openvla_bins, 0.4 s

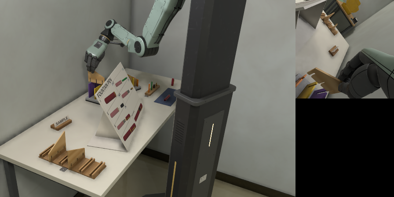R -310 -164 1676, -35 81 47, -40 32 -86, 0, tips 19 46 148, 30 63 150, 11 64 150, -14 52 67. Base. Camera 817, 6 -89 -45

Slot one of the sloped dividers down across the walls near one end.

127 134 132 127 129 131 0 128 128 128 128 128 128 128 130 128 128 128 128 128 128 128
